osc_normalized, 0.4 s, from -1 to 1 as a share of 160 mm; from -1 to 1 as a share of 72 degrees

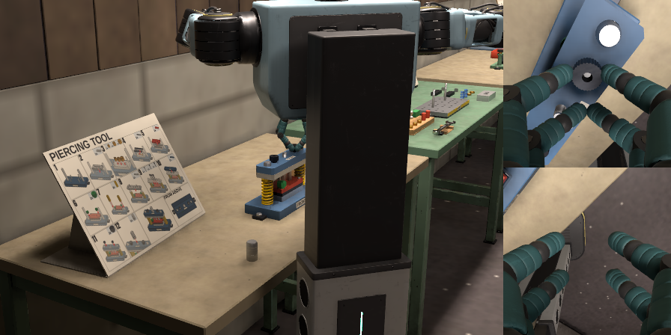R 363 -241 298, 0 0 -100, -1 -100 0, 34, tips 19 -25 131, 19 25 131, -19 25 131, -19 -25 131. L 422 -48 160, 0 0 -100, -30 -95 0, 20, tips 19 18 131, 19 -19 131, -19 -8 128, -19 8 128. Base. Camera -1292 521 665, 92 -24 -30, -25 -97 -1

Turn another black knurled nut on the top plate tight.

[0.003, 0.000, -0.001, 0.000, 0.000, 0.000, 0.39, 0.000, 0.000, 0.000, 0.000, 0.000, 0.000, 0.000, 0.000, 0.000, 0.000, 0.000, 0.000, 0.076, 0.042, 0.002, 0.003, 0.002, -0.655, 0.91, 0.001, 0.014, -0.001, 0.000, -0.022, 0.001, 0.000, -0.018, 0.005, 0.000, 0.018, 0.005, 0.000, 0.000, 0.000]
